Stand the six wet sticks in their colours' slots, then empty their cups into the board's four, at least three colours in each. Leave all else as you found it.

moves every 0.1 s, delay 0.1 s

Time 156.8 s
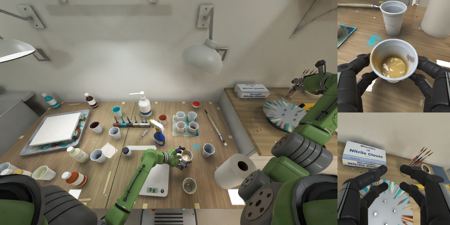C548 R669581377536550579588453490022t518481646i518519646m482519646r482481646e594582282 L521674312579557522526500403051t518533647i518466647m482469647r482530647e440630229 E500548

Lt500497499i500508498m500504499r500498499
Lm500504498
Li500506499r500497499
Lm500503499
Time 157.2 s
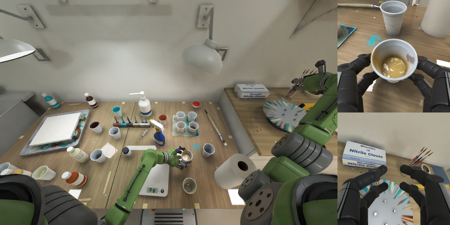C548 R670581377536550579588453490022t518481646i518519646m482519646r482481646e594582282 L521674312579557522526500403050t518534647i518468647m482470646r482531647e440630229 E500548

hold
hold
hold
hold
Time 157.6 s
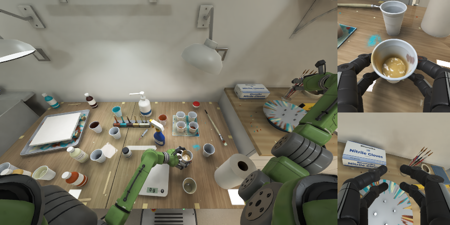C548 R670581377536550579588453490022t518481646i518519646m482519646r482481646e594582282 L521674312579557522526500403050t518534647i518468647m482470646r482530646e440630229 E500548

hold
hold
hold
L499488499
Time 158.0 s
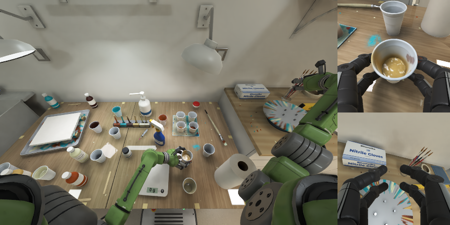C548 R670581377536550579588453490022t518481646i518519646m482519646r482481646e594582282 L521674312579557522526500403050t518534647i518468647m482470646r482530646e440630229 E500548

Re500499500 L499475499e500501500
L500464502
L501457506500501500500
L502453514500504500500
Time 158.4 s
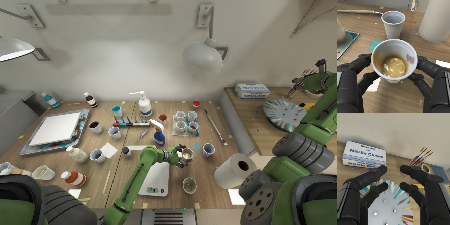C548 R670580377536550579588453490022t518481646i518519646m482519646r482481646e594581282 L521662313579557522526500403050t518534647i518468647m482470646r482530646e441628230 E500548

L504453522500507500500
L505458527500508501500
L505466528501507501500
L504477525501506501500
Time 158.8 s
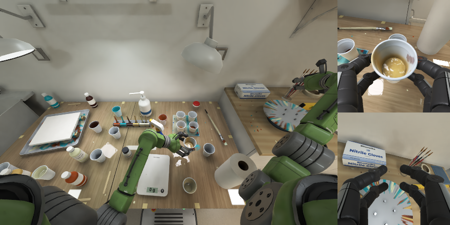C548 R670580377536550579588453490022t518481646i518519646m482519646r482481646e594581282 L523644323580558514517501401050t518534647i518468647m482470646r482530646e447624246 E500548

L503485521501505501500
L503490521502506502500
L503491524503506502500
L503493524502506502500
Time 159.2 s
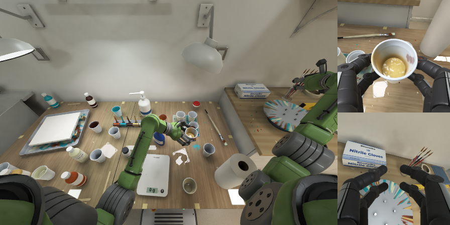C548 R669580377536550579588453490022t518481646i518519646m482519646r482481646e594581282 L525638333580560508508503400050t518534647i518468647m482470646r482530646e451621259 E500548

L503495523502506503500
L503497522503506503500
L502498521503505503500
L502499522503505504500
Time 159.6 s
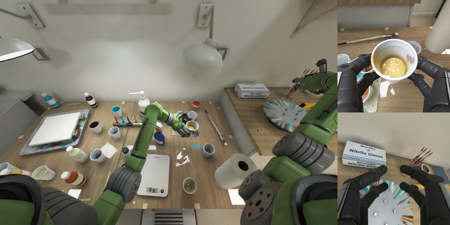C548 R669580377536550579588453490022t518481646i518519646m482519646r482481646e594581282 L527636343578563502498506400050t518534647i518468647m482470646r482530646e455616272 E500548

L503499524503506504500
L503499522503506504500
L501500520504505504500
L501501521504505505500
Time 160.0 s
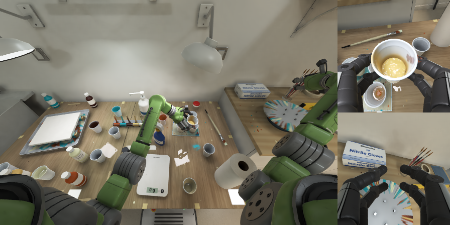C548 R669580376536550579588453490022t518481646i518519646m482519646r482481646e593581282 L528637354574568498488510401050t518534647i518468647m482470646r482530646e459611283 E500548

L502502524504506506500
L502503526505507507500
L501505526506507508500
L501507524506507508500
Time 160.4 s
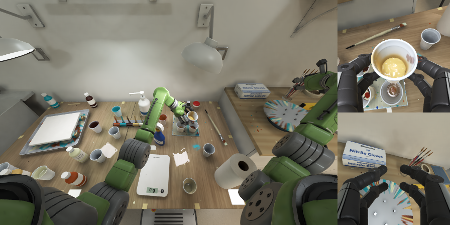C548 R669580376536550579588453490022t518481646i518519646m482519646r482481646e593581282 L529639365566575495476515404050t518534647i518468647m482470646r482530646e463603296 E500548

L501508521505506508500
L500508517505505508500
L499507513506504509500
L499509510510503511500
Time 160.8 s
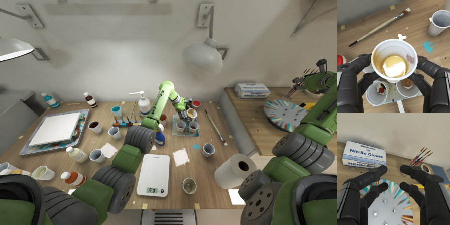C548 R669580376536550579588453490022t518481646i518519646m482519646r482481646e593581281 L529643373557582495466517407050t518534647i518468647m482470646r482530646e468596303 E500548

L500510506513502514500
L499508502513501513500
L499504500510500509500t500496499m500502500
L499501499505500505500
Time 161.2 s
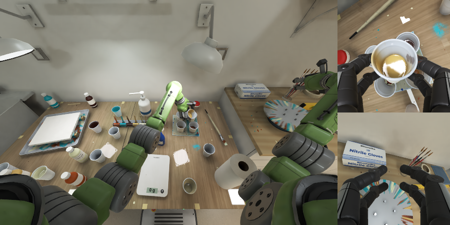C548 R669580376536550579588453490022t518481646i518519646m482519646r482481646e593581282 L529647376540591509459526412050t518534647i518468647m482470646r482530646e472599300 E500548

L499500499
hold
hold
hold
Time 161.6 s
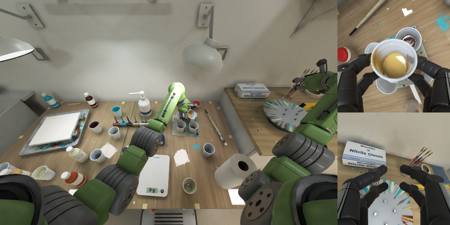C548 R669580376536550579588453490022t518481646i518519646m482519646r482481646e593581281 L529647376539592510459526413050t518533646i518468647m482470646r482530646e472599300 E500548

hold
hold
hold
hold
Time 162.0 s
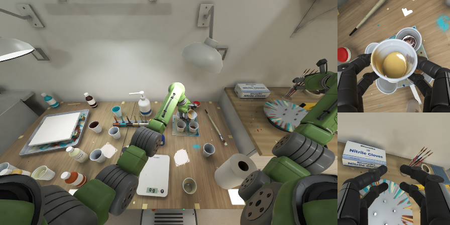C548 R669580376536550579588453490022t518481646i518519646m482519646r482481646e593581282 L529647376539592510459526413050t518533646i518468647m482470646r482530646e472599300 E500548

hold
hold
hold
hold
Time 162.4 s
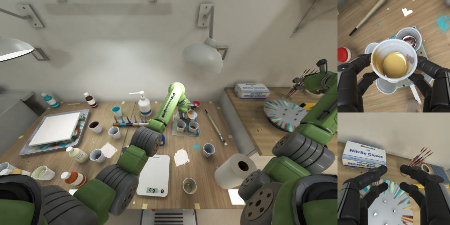C548 R669580376536550579588453490022t518481646i518519646m482519646r482481646e593581281 L529647376539592510459526413050t518533646i518468647m482470646r482530646e472599300 E500548

L500499497507500505500
L502500496513500511500
L503501495515499514500
L502501495514499514500
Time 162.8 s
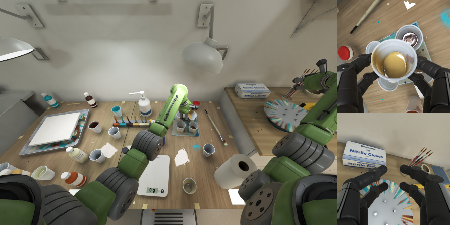C548 R669580376536550579588453490022t518481646i518519646m482519646r482481646e594581281 L529648376529593521456532416050t518533646i518468647m482470646r482530646e476603294 E500548

L502503496514500514500
L502504496514500514500
L503505495514500514500
L503504495513500513500
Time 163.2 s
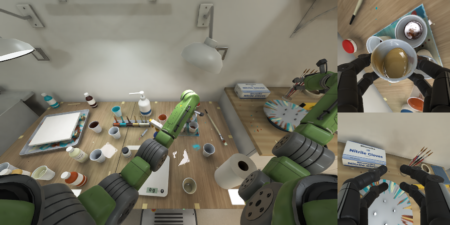C548 R669580376536550579588453490022t518481646i518519646m482519646r482481646e593581282 L530650375507590542448540424050t518533646i518468647m482470646r482530646e480608287 E500548

L502504495510500510500
L501502497507500507500
L500502498504500504500
hold
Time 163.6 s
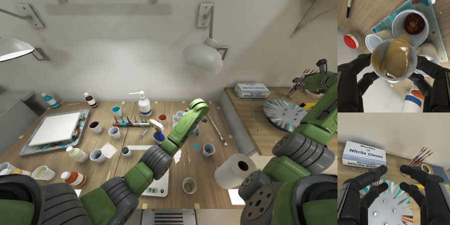C548 R669580376536550579588453490022t518481646i518519646m482519646r482481646e593581282 L531651374497585552443541429050t518533646i518468647m482470646r482530646e483611284 E500548

hold
hold
hold
L499498498499500499500
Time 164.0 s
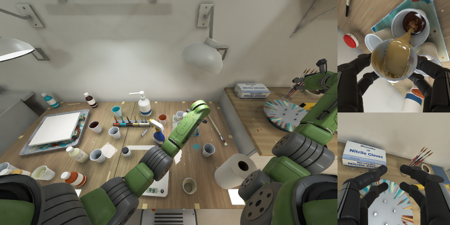C548 R669580376536550579588453490022t518481646i518519646m482519646r482481646e593581282 L531651374497585552443541429050t518533646i518468647m482470646r482530646e483611284 E500548

L498496500496500496500
L496495502492500492500
L494494503489500488500
L494493503486500485500
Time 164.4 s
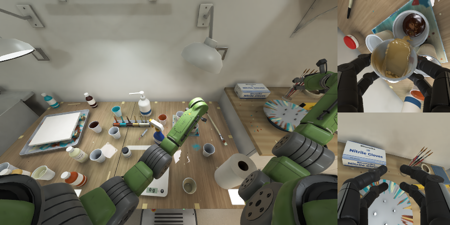C548 R669580376536550579588453490022t518481646i518519646m482519646r482481646e593581282 L530650375504589545446540426050t518533646i518468647m482470646r482530646e480609287 E500548

L495492503485500484500
L496493502485500485500
L497495502486500487500
L497496501489501489500
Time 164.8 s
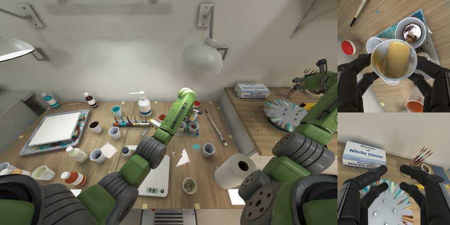C548 R669580376536550579588453490022t518481646i518519646m482519646r482481646e593581282 L529648376524594525455534417050t518533646i518468647m482470646r482530646e476603295 E500548

L497498500494501493500
hold
L499499498
hold
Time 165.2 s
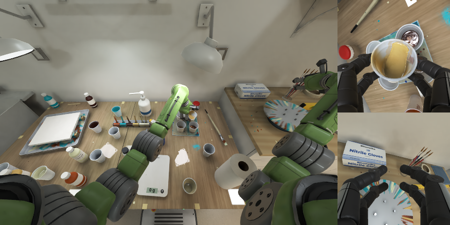C548 R669580376536550579588453490022t518481646i518519646m482519646r482481646e593581281 L529647376532593517457531415050t518533646i518468647m482470646r482530646e474602297 E500548

hold
hold
hold
hold
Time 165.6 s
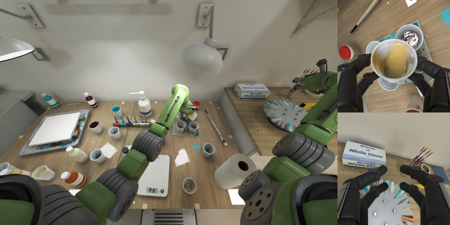C548 R669580376536550579588453490022t518481646i518519646m482519646r482481646e593581282 L529647376532593518457531415050t518533646i518468647m482470646r482530646e474602297 E500548

hold
hold
hold
hold
